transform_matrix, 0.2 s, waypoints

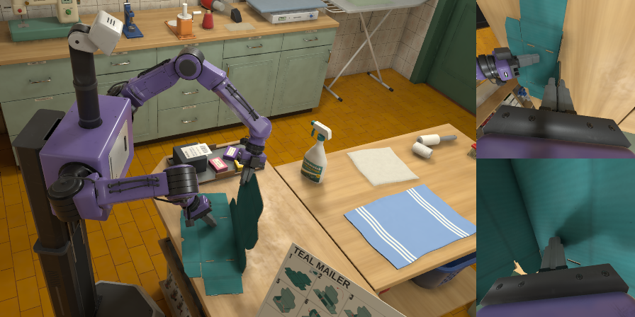R 432 82 866, 61 14 -78, -76 -17 -62, 0. L 531 163 1011, -15 -37 -92, 95 21 -24, 6. Base. Camera 495 -1104 2111, 0 79 -62, 99 7 9
right matrix: 0.221 -0.763 0.608 0.432 -0.975 -0.172 0.139 0.082 -0.002 -0.624 -0.782 0.866; gripper: 0.000
left matrix: -0.284 0.947 -0.149 0.531 0.904 0.212 -0.371 0.163 -0.320 -0.240 -0.916 1.011; gripper: 0.006
base: 0.000 0.000 0.000

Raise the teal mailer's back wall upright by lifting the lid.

right matrix: 0.216 -0.772 0.598 0.433 -0.976 -0.169 0.135 0.082 -0.003 -0.613 -0.790 0.858
left matrix: -0.286 0.945 -0.157 0.532 0.903 0.211 -0.375 0.173 -0.321 -0.249 -0.914 1.008; gripper: 0.024
base: 0.000 0.000 -0.001
